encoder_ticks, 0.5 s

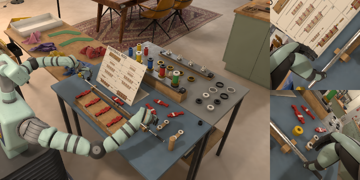R joints 53 64 -7 64 91 -89 16, 627 -504 77, 0 0 -100, 100 9 0, 43, tips 13 12 105, 18 67 105, 4 67 106. L joints 81 56 -56 94 83 -88 77, 628 170 77, -1 0 -100, -100 9 1, 43, tips 13 -12 104, 18 -67 105, 3 -67 105. Torso joints 191. Base. Camera -57 -1079 1089, 53 56 -64, 73 -69 0
2657,2773,1965,2772,3086,1034,2226,43,13,12,105,18,67,105,4,67,106,2965,2681,1407,3119,2991,1050,2925,43,13,-12,104,18,-67,105,3,-67,105,191,0,0,2048

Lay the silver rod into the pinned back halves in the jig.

2647,2755,1955,2737,3024,1094,2235,43,13,12,105,18,67,105,4,68,106,2937,2674,1393,3104,2940,1061,2969,43,13,-12,104,18,-67,105,4,-68,105,191,0,0,2048
